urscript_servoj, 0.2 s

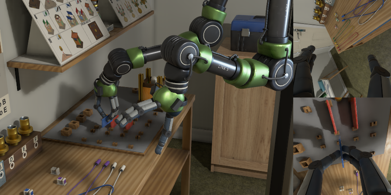R joints -17 14 68 -30 -58 -124, 579 -107 89, -4 4 -100, -89 46 5, 0, tips 0 -10 144, 12 6 147, -12 7 146. L joints 29 -7 121 1 -109 -5, 461 420 272, 65 28 -71, -65 -29 -71, 126, tips 0 75 145, 12 -74 147, -12 -74 147. Torso joints 749. Base. Camera 480 1457 790, -3 -93 -37, -100 3 0
servoj([-0.3009, 0.2492, 1.1939, -0.5166, -1.0062, -2.1712]) # right
rq_move(255) # right
set_thumb([0.000, -0.010, 0.144]) # right
set_index([0.012, 0.006, 0.147]) # right
set_middle([-0.012, 0.007, 0.146]) # right
servoj([0.5045, -0.1202, 2.1157, 0.0107, -1.9088, -0.0818]) # left
rq_move(0) # left
set_thumb([0.000, 0.075, 0.145]) # left
set_index([0.012, -0.074, 0.147]) # left
set_middle([-0.012, -0.074, 0.147]) # left
set_torso([0.749])
set_base([0.000, 0.000, 0.0000])

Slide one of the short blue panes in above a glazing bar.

servoj([-0.2134, 0.1122, 1.4595, -0.5382, -1.1960, -2.0705]) # right
set_thumb([0.000, -0.004, 0.141]) # right
set_index([0.012, -0.001, 0.144]) # right
set_middle([-0.012, 0.001, 0.143]) # right
set_base([0.000, 0.000, 0.0002])
